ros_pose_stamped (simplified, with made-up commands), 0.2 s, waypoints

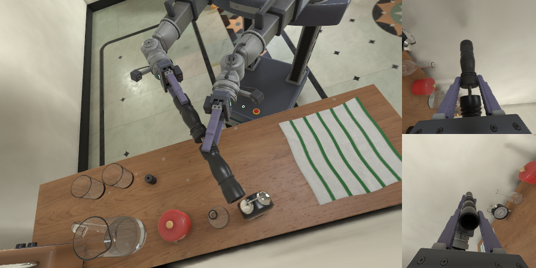R 731 57 296, 53 85 0, 19 -12 -98, 40. L 805 177 295, 97 26 0, 1 -1 100, 40. Camera 909 320 723, -27 -37 -89, -52 83 -20
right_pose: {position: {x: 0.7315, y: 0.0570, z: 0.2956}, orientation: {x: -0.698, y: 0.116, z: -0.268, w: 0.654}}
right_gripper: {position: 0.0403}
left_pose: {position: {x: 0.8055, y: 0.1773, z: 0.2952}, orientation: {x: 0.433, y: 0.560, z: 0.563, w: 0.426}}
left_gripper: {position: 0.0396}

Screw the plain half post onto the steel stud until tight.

right_pose: {position: {x: 0.7309, y: 0.0567, z: 0.2954}, orientation: {x: -0.706, y: -0.036, z: -0.406, w: 0.580}}
right_gripper: {position: 0.0483}
left_pose: {position: {x: 0.8054, y: 0.1768, z: 0.2951}, orientation: {x: 0.432, y: 0.558, z: 0.568, w: 0.425}}
left_gripper: {position: 0.0300}
